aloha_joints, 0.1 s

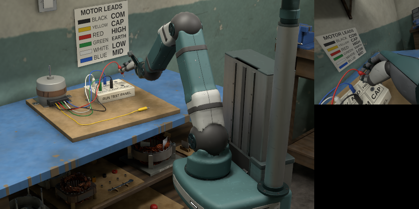R joints 90 23 111 -29 71, 102 -675 131, 58 -72 -39, -75 -65 9, 6, tips 15 35 124, 24 55 125, 6 57 125. Torso joints 478. Base. Camera 706 1190 760, -35 -86 -37, -93 38 0
[1.563, 0.406, 1.935, -0.513, 1.244, 0.07, 0.015, 0.035, 0.124, 0.024, 0.055, 0.125, 0.006, 0.057, 0.125, 0.478, 0.000, 0.000, 0.000]

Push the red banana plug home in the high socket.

[1.554, 0.559, 1.840, -0.711, 1.496, 0.00, 0.018, 0.060, 0.114, 0.021, 0.043, 0.120, 0.005, 0.046, 0.120, 0.478, 0.000, 0.000, 0.000]
